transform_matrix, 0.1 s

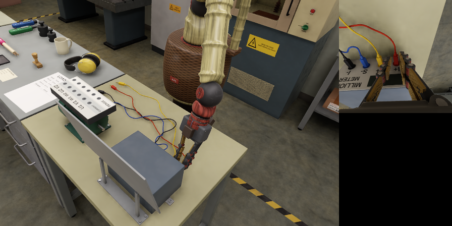R 631 405 67, 33 -2 -95, 6 100 0, 22. Camera 1096 699 757, -60 -47 -65, -67 74 7
matrix: -0.944 0.058 0.325 0.631 0.056 0.998 -0.017 0.405 -0.326 0.002 -0.946 0.067; gripper: 0.022

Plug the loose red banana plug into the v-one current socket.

matrix: -0.941 0.102 0.323 0.619 0.097 0.995 -0.032 0.390 -0.325 0.001 -0.946 0.093; gripper: 0.030
